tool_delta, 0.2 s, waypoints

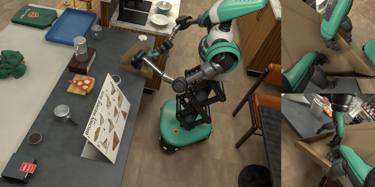R 196 1190 1277, 0 100 1, -100 0 -10, 31, tips 15 24 124, 21 70 126, 3 70 126, -12 70 122, -27 73 109. L 102 1192 1211, 0 99 -16, 9 -16 -98, 67, tips 15 -4 124, 20 -80 126, 4 -92 124, -12 -90 122, -28 -92 108. Base. Camera 2096, 8 77 63, 99 -10 0

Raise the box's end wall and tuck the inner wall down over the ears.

R505501503518502502499t500500500i500497500m501500499l500500500 L501501515495502500509t500501500i501489500m500493502r500500500l500500500 B500500500
